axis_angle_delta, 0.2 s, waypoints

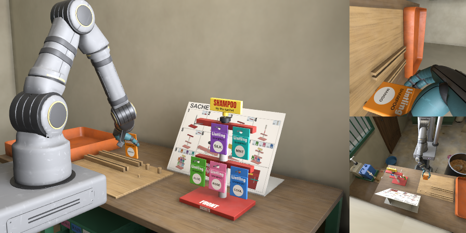R 474 126 152, 72 -1 -69, 2 100 0, 51, tips 12 7 104, 18 73 105, 4 69 105. Base. Camera -361 -738 481, 77 61 -19, 62 -78 1

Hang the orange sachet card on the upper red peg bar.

position: -0.7 -7.6 2.4; rotation: 0.17 0.99 0.00 1.3; gripper: 3.7; thumb: 0.1 0.8 0.0; index: -0.1 -0.6 0.0; middle: 0.0 0.0 0.0
base: 0.0 0.0 0.0
